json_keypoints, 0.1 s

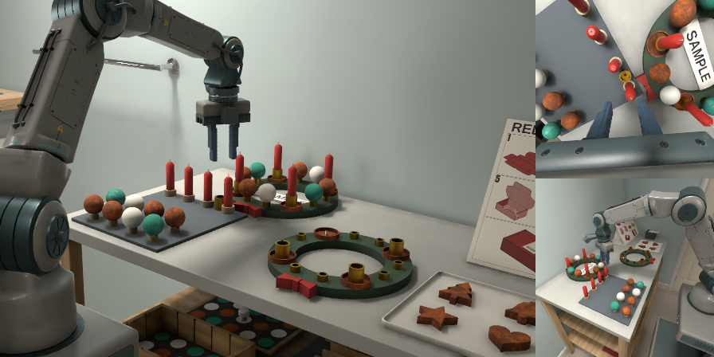R 622 76 144, 1 0 -100, 89 -45 1, 36. Base. Camera -449 -787 491, 79 55 -28, 58 -82 3
{"arm": {"points": [620.1, 76.5, 264.3, 597.0, 88.5, 143.9, 646.6, 63.4, 144.7]}, "base": [0.0, 0.0, 0.000]}

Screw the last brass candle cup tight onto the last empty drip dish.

{"arm": {"points": [625.5, 84.6, 252.3, 600.5, 92.5, 131.9, 653.7, 76.3, 132.7]}}
